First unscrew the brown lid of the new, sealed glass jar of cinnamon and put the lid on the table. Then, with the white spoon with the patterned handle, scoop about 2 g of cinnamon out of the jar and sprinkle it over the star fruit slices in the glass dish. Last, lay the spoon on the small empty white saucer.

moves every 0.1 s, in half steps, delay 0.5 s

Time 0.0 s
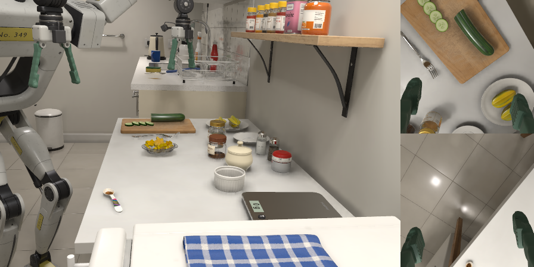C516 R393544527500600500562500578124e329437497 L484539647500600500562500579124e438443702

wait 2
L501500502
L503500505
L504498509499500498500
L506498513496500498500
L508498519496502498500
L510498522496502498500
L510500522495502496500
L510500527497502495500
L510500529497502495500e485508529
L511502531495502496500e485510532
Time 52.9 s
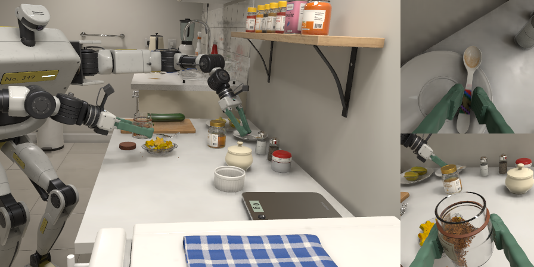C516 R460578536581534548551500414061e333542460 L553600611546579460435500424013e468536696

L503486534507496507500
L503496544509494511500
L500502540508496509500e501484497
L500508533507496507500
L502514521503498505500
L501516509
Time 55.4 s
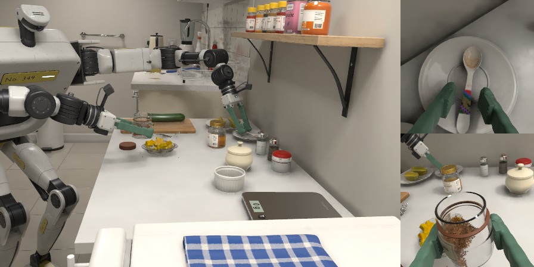C516 R460578536581534548551500414061e333543459 L554600623540586468438500422033e468532696

L440422506499498503507
L432430495499494506500
L429444473496488512500e499472491
L430462445494480521500e511462462
L430474427493474526504e515452447
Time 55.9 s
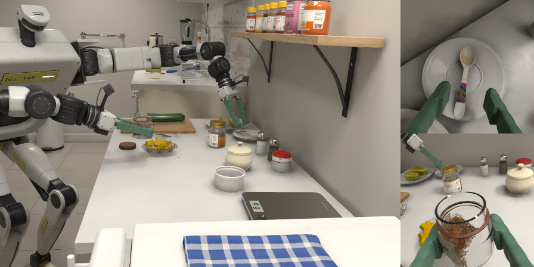C516 R460578536581534548551500414061e333543459 L547588624540586468438500422060e465528701

L427482419493470529500e512440439
L426482417493470529503e509438437
L426482417494470528500e508446432
L426484417494470528500e506450429
L428484416495468529500e504454426
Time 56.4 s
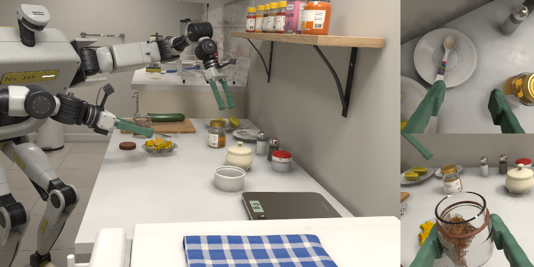C516 R460578536581534548551499414061e333543460 L529573617535588469448491415065e466520697

L429482418497468528504e500456421
R500500500 L428482416499468527500e496458421
L428482416498468526500e489452421
L426482417500468526500e480444422
L429480418500466526500e478450419
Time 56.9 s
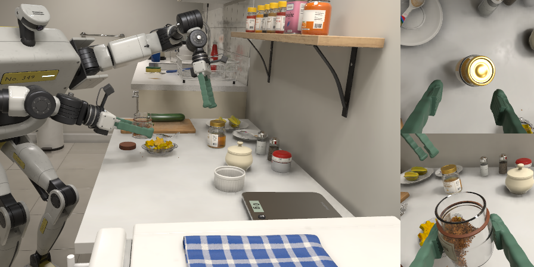C516 R460578536581534548551500414061e333542460 L510569595521594472478476405070e467506680

L429480418502466525500e479466418
L429484418502468525503e476470417
L428482416504468524500e473474415
L426480417505466526500e467474414
L427482419507466524500e465482411
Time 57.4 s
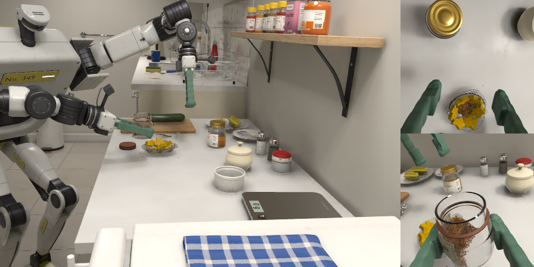C516 R461578536581534548551500414061e333543460 L491564573506597475513475404074e464493658

L430484419508468523500e459484412
L434490422507470522500e458490415
L445500435505474518500e467496436
L462520458504482514500e486510461
L481538479503490508500
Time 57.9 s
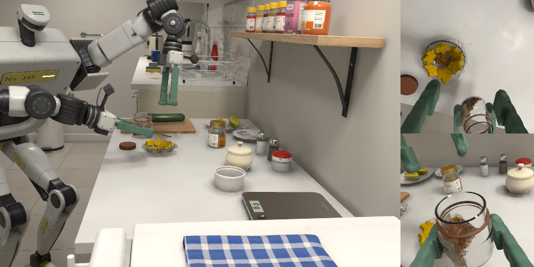C516 R460578536581534548551500414061e333542460 L472559551491597479547486413077e456486635

L494548492
L498544497
L498530497
L497516499498500501468
hold
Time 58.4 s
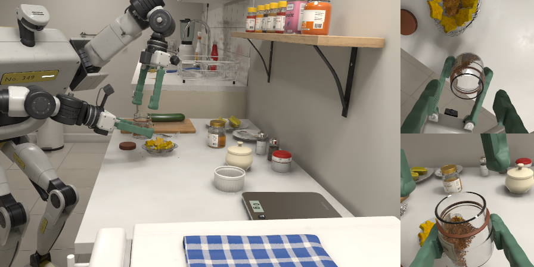C516 R460578536581534548551500414061e333543460 L457560534480596482567500426077e449486619

L500500500500500500500
hold
hold
hold
hold
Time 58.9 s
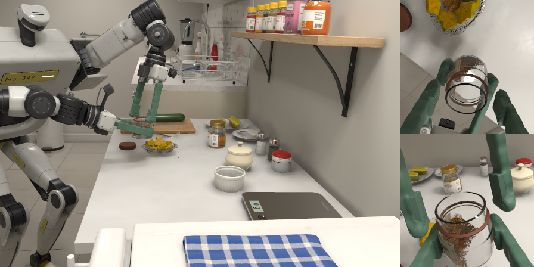C516 R460578536581534548551500414061e333543460 L457568533479596482568501426074e453491620

hold
hold
hold
R498500501500500500529
hold
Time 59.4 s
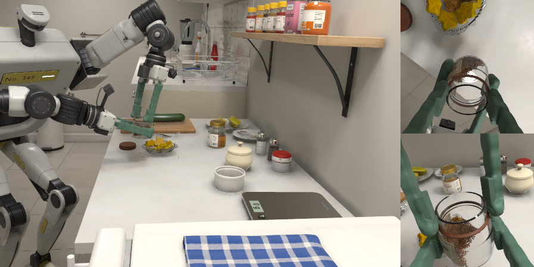C516 R461578536581534548551500414061e333543460 L457568533479596482568501426054e452491620

hold
hold
hold
hold
hold
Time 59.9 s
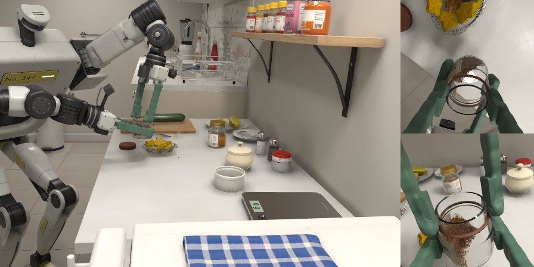C516 R460578536581534548551500414064e333543460 L457568533479596482567501426054e452491619

hold
hold
R495500496
R487500492
R472500483
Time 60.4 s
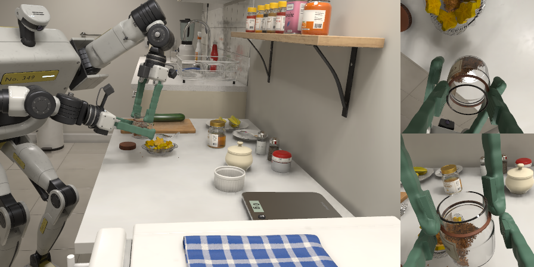C516 R460578536581534548551500414090e333543459 L457568533479596482567501426054e452491620

R456500477 L500500500
R446500469 L512502504499494498500
R445500467 L529504512501486497500
R453500473 L556508523501474497500
R467500483 L579512532501464497500
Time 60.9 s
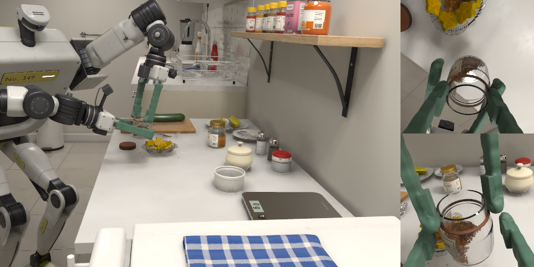C516 R459578535581534548551500414090e329543458 L457568533479596482567501426054e452491620

R484502491e478492493 L592514537499458496500
R493502497 L598514539498456494500
R499498498 L598514539498456494500e523514542
L597516541498454497500e522516541
L598516539495454496500e521518539
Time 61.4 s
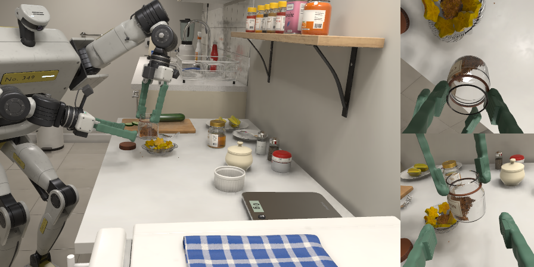C516 R446578527581534548551500414090e316543453 L465570537483596479577500436054e456493625

L599516540493456497500e521520539
R500500500 L598514539493456497500
L594514536493456497500
L581524528496464501500
L565534519498474504500
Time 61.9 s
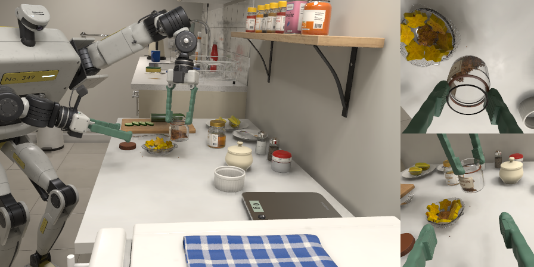C516 R444578526581534548551500414090e315542453 L491574547496596474596496472054e463498635

L545544506503484505500
L525548498504492507500
L510542493506498506500
L504534495
L502522499
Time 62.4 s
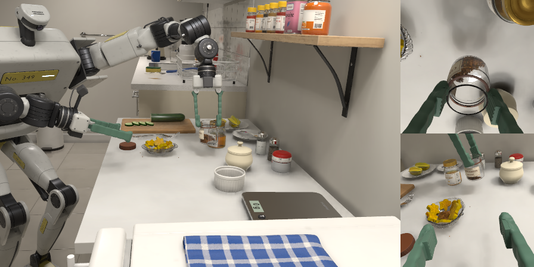C516 R444578526581534548551500414090e315542453 L515579556507595469600496509054e467505639

L500514500500500500521
hold
hold
L500500500
hold
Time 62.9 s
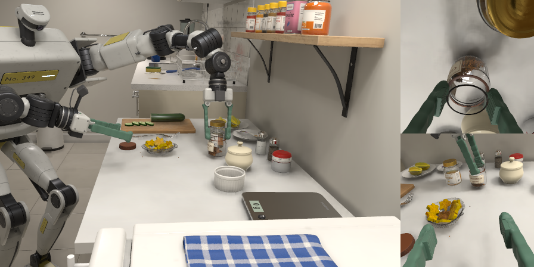C516 R444578526581534548551500414090e315542453 L520591556504596473599500514054e467511631

hold
hold
L500496500
L500488500
L497474502
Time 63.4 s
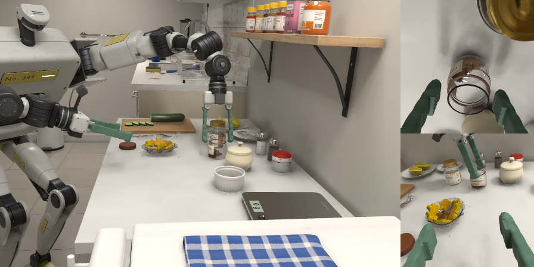C516 R444578526581534548551500414090e315542453 L520591556504596473599500514075e467511631

L492458506499500498500
L481446515498500497500
L469440525497500495500e503458570
L464436529494500494500e502458583
L459438529494500494500
L466452525497500495500
L476468518498500497500
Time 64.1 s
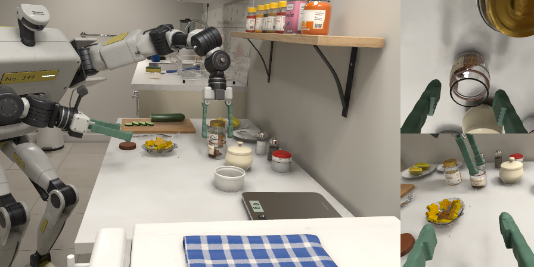C516 R444578526581534548551500414090e315542453 L519585557505596472599499514075e466507635

L488484511
hold
hold
L499500498500502500500
hold
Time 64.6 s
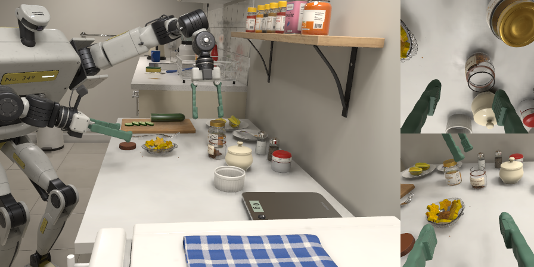C516 R444578526581534548551500414090e315542452 L509570563511594468599494515075e466499653

hold
R500500500
hold
hold
hold
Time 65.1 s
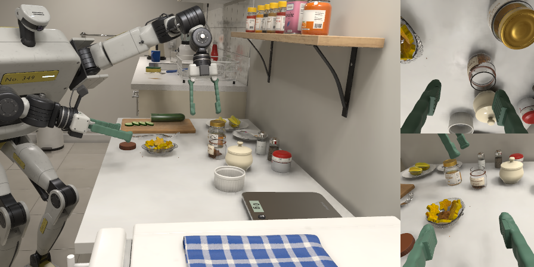C516 R444578526581534548551500414090e315542452 L508569564511594468599494514075e466499654

hold
hold
hold
hold
hold
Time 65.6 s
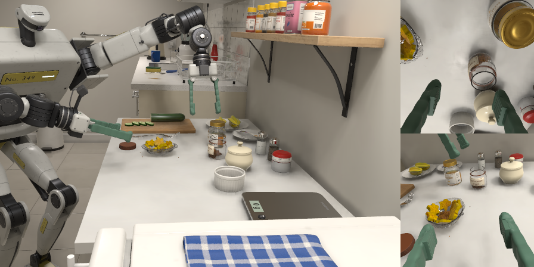C516 R444578526581534548551500414090e315542452 L508569564511594468599494514075e466499654

hold
hold
hold
hold
hold
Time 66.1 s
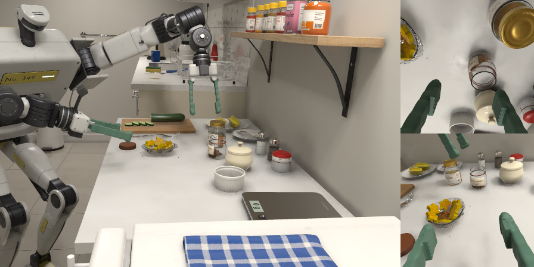C516 R444578526581534548551500414090e315542452 L508569564511594468599494514075e466499654

done
